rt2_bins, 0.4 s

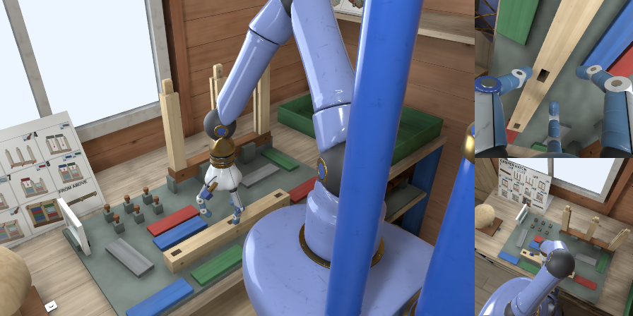R 392 34 859, 0 0 -100, 100 -3 0, 71, tips 0 -43 147, 38 22 147, -38 22 147. Base. Camera -272 500 1519, 67 -52 -53, -63 -78 -3

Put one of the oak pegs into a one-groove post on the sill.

0 178 154 140 128 126 80 194 128 139 128 119 123 128 137 123 128 128 128 128
